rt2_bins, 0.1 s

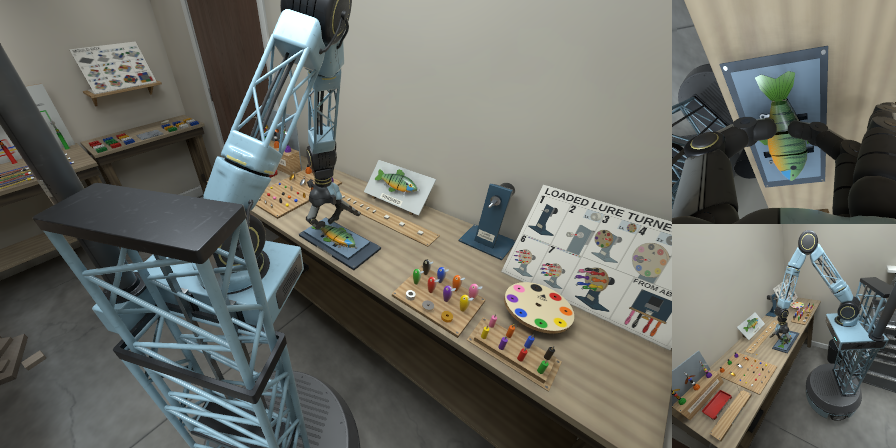R 539 -51 58, 1 -1 -100, 79 -62 1, 13, tips 0 -22 159, 30 119 162, 0 15 160, -30 124 158. Base. Camera -378 -411 773, 76 27 -59, 30 -95 -4

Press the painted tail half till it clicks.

0 128 128 127 128 128 142 248 128 130 128 128 128 128 128 127 128 128 128 128 128 128 128
